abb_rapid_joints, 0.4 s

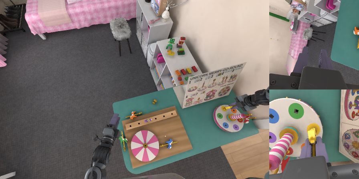R joints 27 74 -51 52 -64 1 -40, 318 -714 109, -1 0 -100, 97 23 -1, 12. L joints -48 13 -25 129 10 -12 -85, 309 93 201, 87 -30 -38, -42 -9 -90, 28. Torso joints 593. Base. Head -6 69. Camera 216 -5 880, 36 -4 -93, -10 -100 0
T_ROB_R: MoveAbsJ [27.3,73.8,-50.5,52.0,-64.1,1.4,-40.4], vmax, fine, tool0;
T_ROB_R: g_MoveTo 12.2;
T_ROB_L: MoveAbsJ [-47.6,13.3,-24.6,129.2,10.4,-11.9,-85.4], vmax, fine, tool0;
T_ROB_L: g_MoveTo 27.9;
Set_torso [592.8];
Set_base [0.0,0.0,0.0];
Set_head [-5.6,68.8];

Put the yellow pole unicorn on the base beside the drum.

T_ROB_R: MoveAbsJ [27.2,72.5,-50.9,50.4,-63.0,1.5,-41.1], vmax, fine, tool0;
T_ROB_R: g_MoveTo 0.0;
T_ROB_L: MoveAbsJ [-47.6,13.3,-24.6,129.2,10.3,-11.9,-85.4], vmax, fine, tool0;
